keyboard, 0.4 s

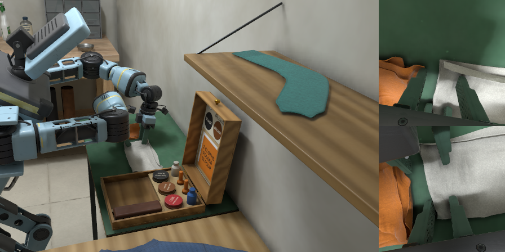R -219 783 1397, 40 91 8, 35 -6 -94, 22. L -157 782 1430, -16 98 -14, 35 -7 -93, 43. Base. Camera 799, 3 44 90, 100 -6 0

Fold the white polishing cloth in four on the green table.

L> d1 r10 s2
